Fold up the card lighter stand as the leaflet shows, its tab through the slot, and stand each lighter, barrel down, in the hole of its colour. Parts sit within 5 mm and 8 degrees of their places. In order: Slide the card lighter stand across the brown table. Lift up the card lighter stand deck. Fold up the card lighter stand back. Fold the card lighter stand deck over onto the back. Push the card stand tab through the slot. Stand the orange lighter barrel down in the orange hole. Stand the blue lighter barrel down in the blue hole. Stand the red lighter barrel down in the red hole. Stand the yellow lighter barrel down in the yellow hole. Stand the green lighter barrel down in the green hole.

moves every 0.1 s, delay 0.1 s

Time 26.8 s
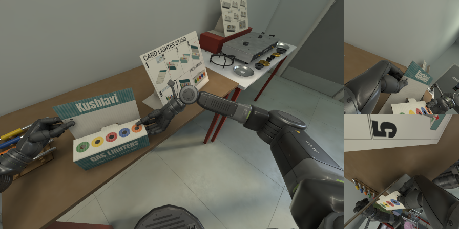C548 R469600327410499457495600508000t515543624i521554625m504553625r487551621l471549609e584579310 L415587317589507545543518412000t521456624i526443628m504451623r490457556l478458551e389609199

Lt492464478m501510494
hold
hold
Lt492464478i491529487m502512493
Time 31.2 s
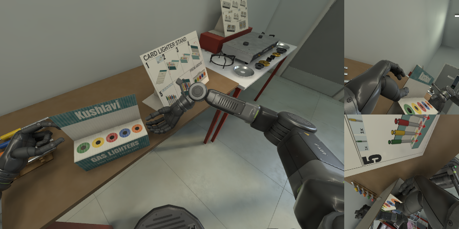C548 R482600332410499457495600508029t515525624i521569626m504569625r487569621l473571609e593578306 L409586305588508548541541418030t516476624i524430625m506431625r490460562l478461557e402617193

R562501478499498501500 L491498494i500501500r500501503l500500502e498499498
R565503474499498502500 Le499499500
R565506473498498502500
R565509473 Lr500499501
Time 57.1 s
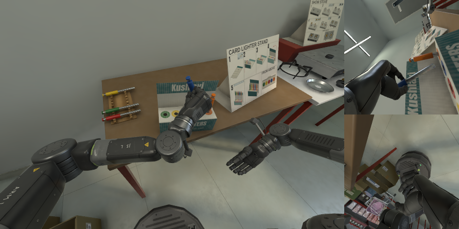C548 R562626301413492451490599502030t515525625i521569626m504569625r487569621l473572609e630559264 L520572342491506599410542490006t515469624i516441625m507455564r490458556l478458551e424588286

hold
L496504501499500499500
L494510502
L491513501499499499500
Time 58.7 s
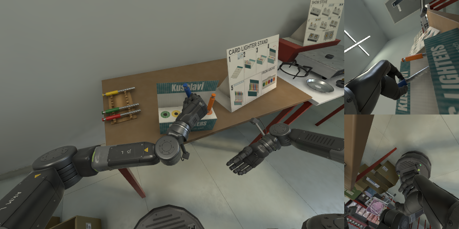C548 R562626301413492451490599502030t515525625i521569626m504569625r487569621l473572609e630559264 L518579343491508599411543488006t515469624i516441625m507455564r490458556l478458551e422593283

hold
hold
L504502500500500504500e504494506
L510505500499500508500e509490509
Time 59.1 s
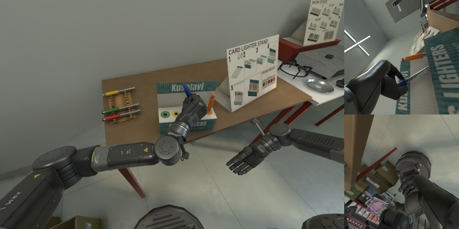C548 R562626301413492451490599502030t515525625i521569626m504569625r487569621l473572609e630559264 L518579343491508599410542488006t515469624i516441625m507455564r490458556l478458551e422592283

L515508501499500513500e513486512
L516511501498500517500e515483513
L515513501498500519500
L514514501497500520500
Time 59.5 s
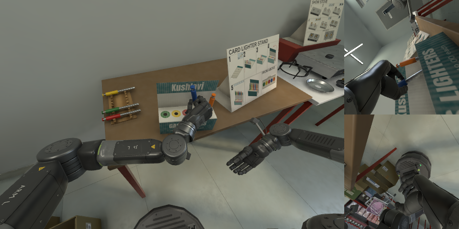C548 R562626301413492451490599502030t515525625i521569626m504569625r487569621l473572609e630559264 L525584344489507599403520488006t515469624i516441625m507455564r490458556l478458551e427586288

L511516500497500517500
L508517500498500514500
L504519499499500509500
L502518499499500505500
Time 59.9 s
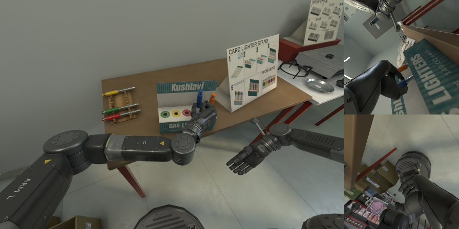C548 R562626301413492451490599502030t515525625i521569626m504569625r487569621l473572609e630559264 L528591344487508599401502487006t515469624i516441625m507455564r490458556l478458551e431583290

L500512499i502511497m500500499r499499500
L500504499500501501500
hold
hold
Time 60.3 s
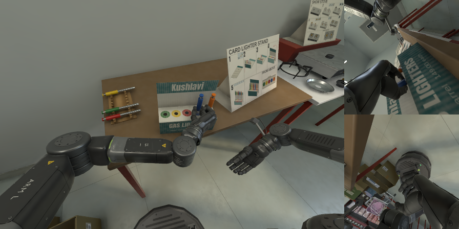C548 R562626301413492451490599502030t515525625i521569626m504569625r487569621l473572609e630559264 L528594344488508599401501488006t515469624i516440626m507455563r490457556l478458551e432584289

Lt502490497i501510497
Lt500497499i500503499
Lt500501500i500499500
Lt500501500
Lt500502500i500498500
Lt501502500i500498500
Lt501506500i500493500m500500502r500501501l500501501
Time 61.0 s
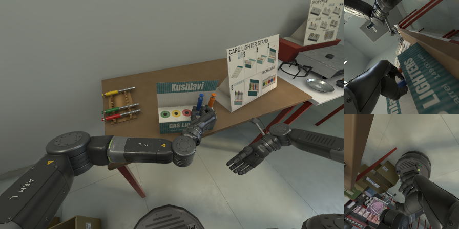C548 R562626301413492451490599502030t515525625i521569626m504569625r487569621l473572609e630559264 L528594344488508599401501488010t515471624i516438626m507455563r490457556l478458551e432584289

Li499492499r500503503
Lt500503500m500501507r500502506l501502505
Li499498500m500502508r500501504l501501504
L499498498m499501507r500500503
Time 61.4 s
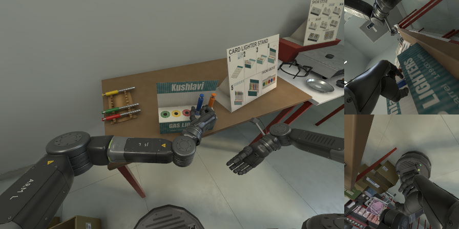C548 R562626301413492451490599502030t515525625i521569626m504569625r487569621l473572609e630559264 L528594344488508599401501488018t515476624i515430625m507456568r490460560l478460554e432584289

L500498493m499500502r500500502l500500502e503498501
L501497486m500500502e503499501
L503497478r500500502l500500502e505502500
L502494471500499499500m500500502r500500502e506505498
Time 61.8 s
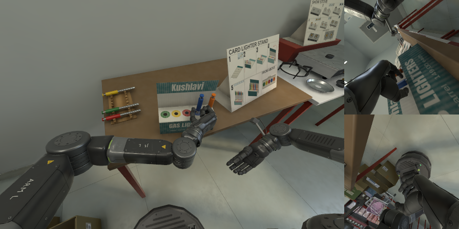C548 R562626301413492451490599502030t515525625i521569626m504569625r487569621l473572609e630559264 L529593340488508599401501488018t515476624i515430626m507457573r490460563l478461557e432584290

L501486463499499498500r500500502l501500502e508505498
L495478460497497496500m500499501r500500502e506510496
L473477470493493489500m500499501
L449481485489487482500l500500501
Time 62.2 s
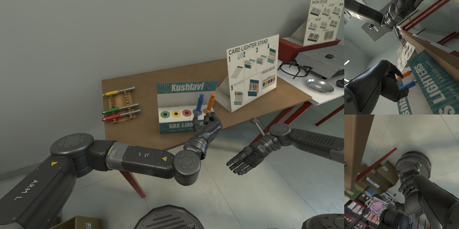C548 R562626301413492451490599502030t515525625i521569626m504569625r487569621l473572609e630559264 L528588328486511598401504486018t516476624i515430626m506457574r490460565l479461559e433588288

L434486499486483478500
L432489504485482477500e466516481
L436492508485481478500e470512482
L438493511485480478500e473510483
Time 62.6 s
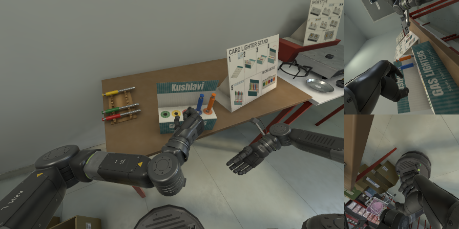C548 R562626301413492451490599502030t515525625i521569626m504569625r487569621l473572609e630559264 L504584326473534590411526463018t516476624i515430626m506456574r490460566l478461560e419594281

L441496514485480479500e478508485
L443498516485479479500e481507487
L446499519485479480500
L449501523485478480500
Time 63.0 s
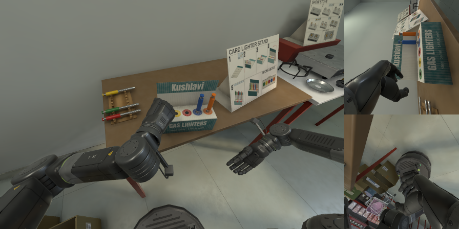C548 R562626301413492451490599502030t515525625i521569626m504569625r487569621l473572609e630559264 L482584331465560572433538436018t516476624i515430626m506456574r490460566l478461560e411597275

L453504526485479480500
L456506528486479480500
L458507529486478481500
L458509528486478481500
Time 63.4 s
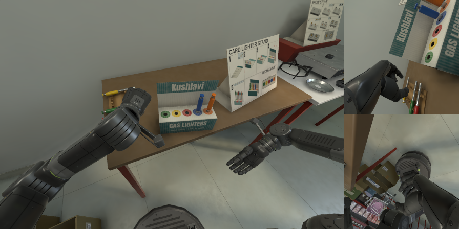C548 R562626301413492451490599502030t515525625i521569626m504569625r487569621l473572609e630559264 L464586340467581548465537414018t516476624i515430626m506456574r490460566l478461560e410598273

L458510525487478481500
L457511521487478480500
L458513514488477481500e500500500
L459516509488477481500
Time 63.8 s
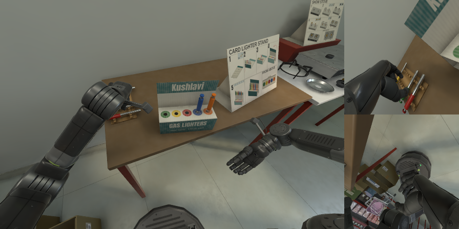C548 R562626301413492451490599502030t515525625i521569626m504569625r487569621l473572609e630559264 L449591349480595524500524403018t516476624i515430626m506456574r490460566l478461560e411599273

L466521504489479483500
L476523502490482484500
L486522500493486488500
L493515500495490492500
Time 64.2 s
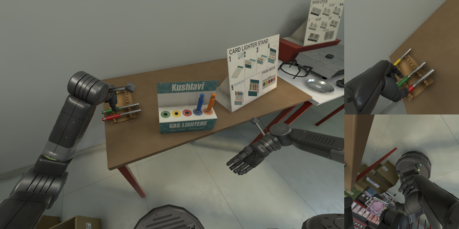C548 R562626301413492451490599502030t515525625i521569626m504569625r487569621l473572609e630559264 L438600350498600506530506405018t516476624i515430626m506456574r490460566l478461560e412602271

L497508500498494496500
hold
L500500499
hold
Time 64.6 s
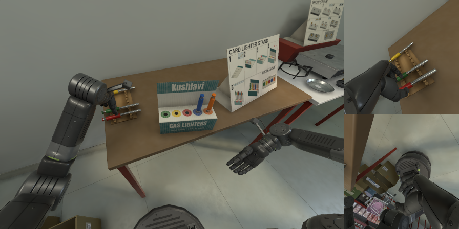C548 R562626301413492451490599502030t515525625i521569626m504569625r487569621l473572609e630559264 L437603350503600503537502407018t516476624i515430626m506456574r490460566l478461560e413602271

hold
hold
L499505499
L498512499
L498518499
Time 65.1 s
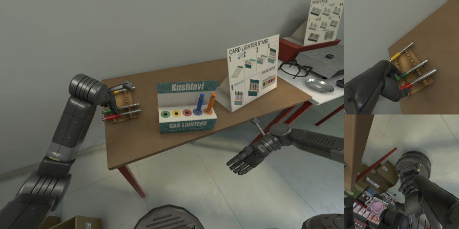C548 R562626301413492451490599502030t515525625i521569626m504569625r487569621l473572609e630559264 L437605350503600504537502407018t516476624i515430626m506456574r490460566l478461560e413604270

L498519499
L498517500
L498514499
L499508499500500501500
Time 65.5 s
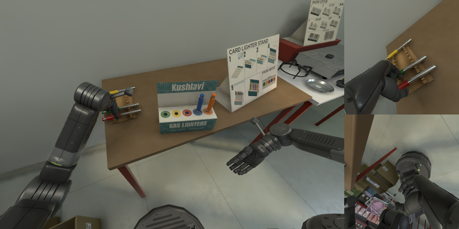C548 R562626301413492451490599502030t515525625i521569626m504569625r487569621l473572609e630559264 L437612350503600503537502407018t516476624i515430626m506456574r490460566l478461560e413606267

L499503499
hold
hold
hold
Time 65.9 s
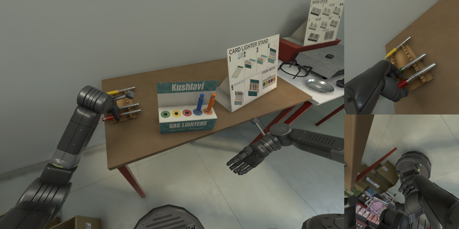C548 R562626301413492451490599502030t515525625i521569626m504569625r487569621l473572609e630559264 L437613350502600503537502407018t515476624i515430626m506456574r490460566l478461560e413607266

Lt499496501i500507500
Lt499490501i501512500
Lt500489500i501507500
Lt500494500i501506500
Lt501496498i501505498
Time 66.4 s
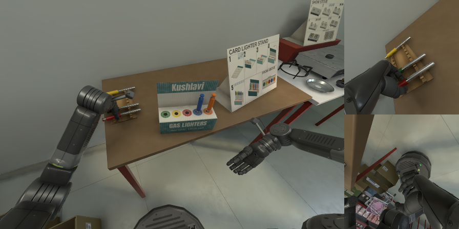C548 R562626301413492451490599502030t515525625i521569626m504569625r487569621l473572609e630559264 L437613350502600503537502407007t515469625i516438626m506456574r490460566l478461560e413607267

Lt501492497i502511496m500500497r500500498l501500498
Lt501486495i502515494r500500497
Lm500500497l501500497
L500492499i502513496m500500497r500500497
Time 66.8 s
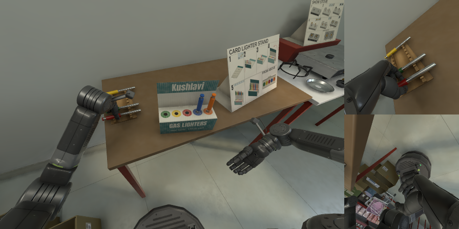C548 R562626301413492451490599502030t515525625i521569626m504569625r487569621l473572609e630559264 L437613350502600503537502407006t515469624i516440625m506456572r490460563l479461557e413607266

L500481499m500500497r500500497l501500498
L501468498503503503500m500500497l500500498
L504460496508509508500t502486496m500500497r500500497l500500498
L512457492514514514500
